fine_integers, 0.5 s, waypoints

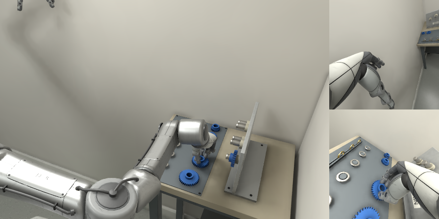R 749 -304 30, 0 -1 -100, 89 45 0, 21, tips 15 32 134, 25 69 135, 6 69 135, -11 44 65. L 396 404 450, 0 0 -100, -100 0 0, 104, tips 9 10 133, 25 -112 135, 6 -113 135, -11 -113 131. Base. Camera 280 -862 758, 40 71 -58, 87 -49 0
74903,-30442,2991,16426,26741,-81,2121,1549,3159,13356,2546,6940,13529,647,6860,13522,-1067,4372,6486,39631,40392,45040,22203,-22186,-22,10370,876,996,13308,2490,-11243,13486,646,-11258,13531,-1139,-11326,13128,0,0,0

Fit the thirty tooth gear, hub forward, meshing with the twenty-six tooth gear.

75355,-30750,6385,12298,26509,-4776,664,1641,5016,12771,2437,5894,13161,626,5887,13162,-1069,4505,6079,39603,40421,45050,22211,-22195,-9,10370,877,989,13310,2491,-11246,13485,646,-11256,13531,-1139,-11326,13128,-1,-1,-1
